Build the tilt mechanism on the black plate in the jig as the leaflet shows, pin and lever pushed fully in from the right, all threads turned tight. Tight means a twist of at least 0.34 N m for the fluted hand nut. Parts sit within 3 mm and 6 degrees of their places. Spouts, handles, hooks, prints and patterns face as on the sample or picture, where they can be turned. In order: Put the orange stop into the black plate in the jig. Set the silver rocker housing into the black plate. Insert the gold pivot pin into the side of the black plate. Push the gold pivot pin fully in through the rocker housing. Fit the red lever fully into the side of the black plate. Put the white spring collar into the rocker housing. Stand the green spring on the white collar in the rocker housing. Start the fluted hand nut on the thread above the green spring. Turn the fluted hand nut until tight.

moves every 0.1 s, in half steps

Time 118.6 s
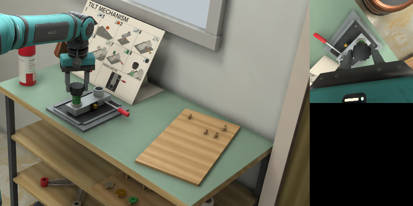C529 R454717639500600500405500468050

hold
R499498498500500500496
R499498498500500500500
R499498498500508500496
R499498498500546500500
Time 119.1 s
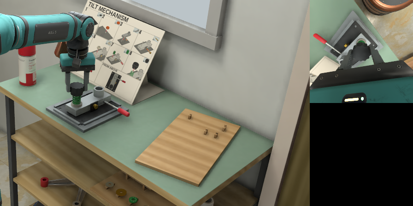C529 R454717639500600500404500471049

R499498498500588500500
R499498498500620500500
R499498498500630500500
R501498497502634499500
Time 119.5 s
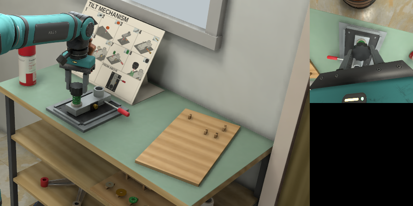C529 R454717639500600500407500537049

R501498497502634499500
R501498497502636499500
R502498499500636500500
R502498499500640500500
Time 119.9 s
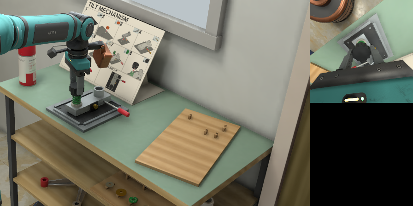C529 R454717639500600500459500591051

R501498497500642500500
R501498497500644500500
R501498497500638500500
R501498497500620500500
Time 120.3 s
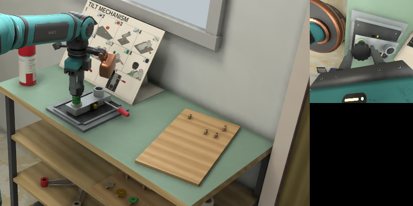C529 R454717639500600500536500593051

R501498497500596500500
R499498498500562500500
hold
hold
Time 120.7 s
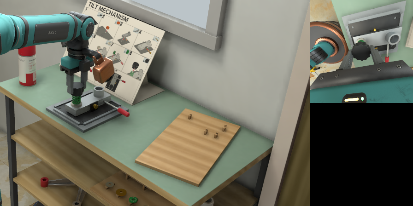C529 R454717639500600500563500577050

hold
R499498498500508500511
hold
hold
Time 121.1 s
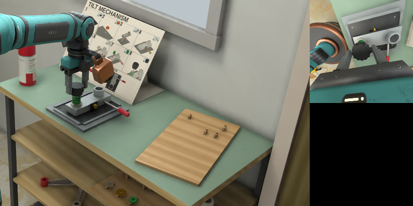C529 R454717639500600500565500576061

hold
hold
R499492498
R499484498
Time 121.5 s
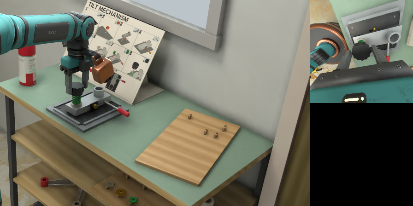C529 R454716639500600500566500575061

R498466494504498499500
R495450487507490495500
R486438469515474490500
R476434451526458483500
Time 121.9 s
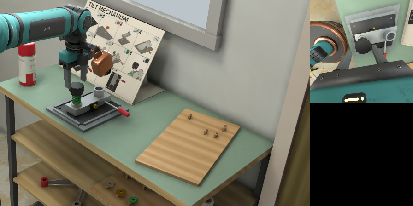C529 R454710638502600503562496579061

R467434431535442475500
R461436418539432468500
R460436415538428459500
R462440420534432456500
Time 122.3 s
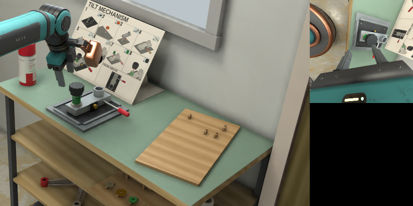C529 R448699625514595527526470592061

R471448436528448463500
R477460453519464473500
R488474475511480485500
hold
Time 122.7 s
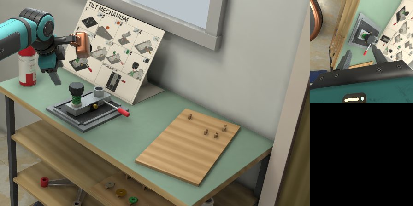C529 R443691616521587545494455589061

R499496498
hold
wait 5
R501500502
hold
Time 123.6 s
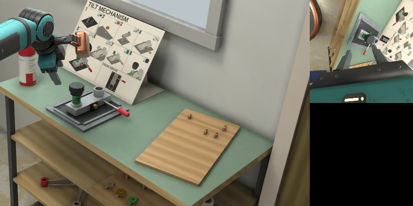C529 R443691616522586545493455589061

hold
hold
hold
hold
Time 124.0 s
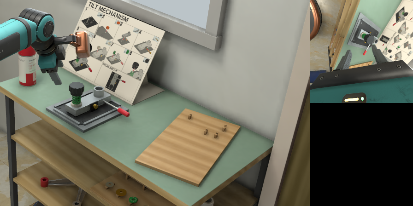C529 R443691616522586545493455589061

hold
hold
hold
hold
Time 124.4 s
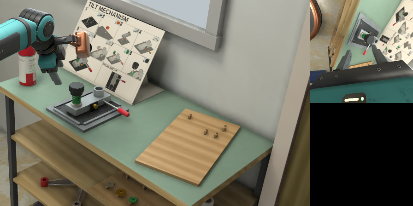C529 R443691616522586545493455589061

done
